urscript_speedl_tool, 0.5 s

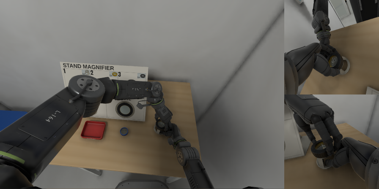R 109 696 284, -66 64 40, 52 -1 86, 11, tips 13 23 105, 13 56 105, 5 36 62, -8 34 56, -18 33 50. L 95 651 291, -1 100 0, -67 -1 74, 50, tips 12 -10 104, 21 -73 105, 6 -72 105, -8 -34 53, -18 -33 48. Base. Head 0 54. Camera 708, 0 81 59, 100 0 0

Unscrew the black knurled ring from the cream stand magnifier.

speedl(in_tool([0.001, 0.000, 0.001, 0.00, 0.00, 0.00]), a=5) # right
rq_move(221) # right
set_thumb([0.000, 0.000, 0.000]) # right
set_index([0.000, 0.000, 0.000]) # right
set_middle([0.000, 0.000, 0.000]) # right
set_ring([0.000, 0.000, 0.000]) # right
set_little([0.000, 0.000, -0.003]) # right
speedl(in_tool([0.000, -0.003, -0.001, 0.00, 0.00, -1.31]), a=5) # left
rq_move(142) # left
set_thumb([-0.005, 0.043, 0.021]) # left
set_index([0.001, -0.021, 0.004]) # left
set_middle([0.000, -0.019, 0.008]) # left
set_ring([0.000, 0.000, -0.005]) # left
set_little([0.001, 0.000, -0.007]) # left
set_base([0.000, 0.000, 0.000])
set_head([0.00, 0.00])
